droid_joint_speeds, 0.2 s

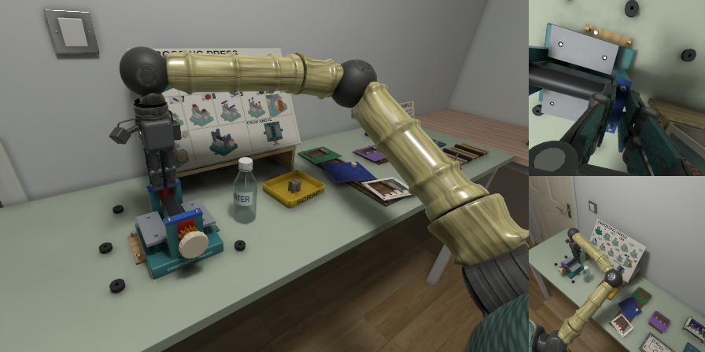R joints 128 42 66 92 -63 -92 -7, 770 -236 137, 0 0 -100, 78 -62 0, 15. Torso joints 396. Base. Camera 395 201 458, 25 -83 -49, -95 -31 5

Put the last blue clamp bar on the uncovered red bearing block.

[0.00, 0.00, 0.00, 0.00, 0.00, 0.00, 0.00, 0.78, 0.000, 0.000, 0.000, 0.00]
